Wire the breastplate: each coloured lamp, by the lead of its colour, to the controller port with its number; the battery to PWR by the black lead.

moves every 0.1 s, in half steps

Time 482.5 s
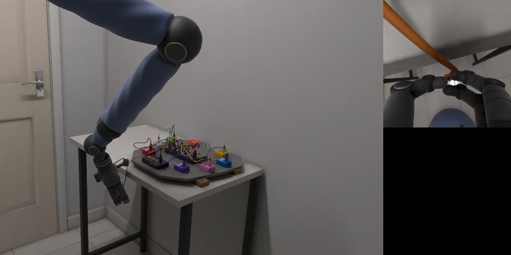C515 R441658547528592528545513412000t500489657i515514660m485502655e491503474

hold
Rt500511494m500497499
Rt500508496i500486493m500499500
R498496499
R492480492
R484458486
R481424484e516462473
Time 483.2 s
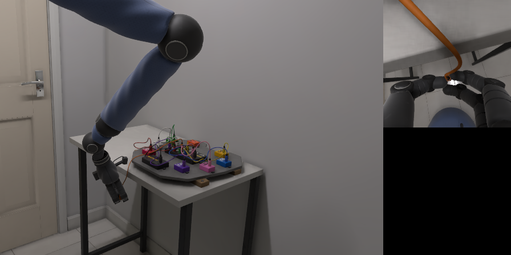C515 R440656546528592528545513412000t500489658i515514661m485502656e492501472

R485394490t500509495i500485492m500498499e521446470
R493374496t500510494i500484491m500497498e524436465
R496368499500500500500t500512493i500483491m500496498e521436463
R502366506i500483490e520438466
R507366511501498498500i500482490m500495498e516436473
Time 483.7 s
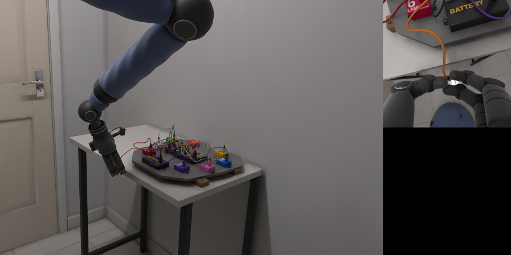C515 R438627544528592529545514412000t500489658i515514661m485502656e497486463

R515366517t500512493e517436477
R518368522501498498500e512434484
R528374534499498498500
R538384550499498498500
R554408571501498498500
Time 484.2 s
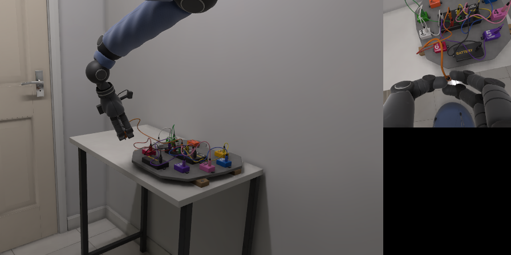C515 R445592552528591531548515414000t500489658i515513661m485501656e500471459

R567434588501498498500e505466503
R572462601501496498500e503476518
R573480605501496498500e501488527
R575490606503498497500e501494529
R575490606505498497500e498500532
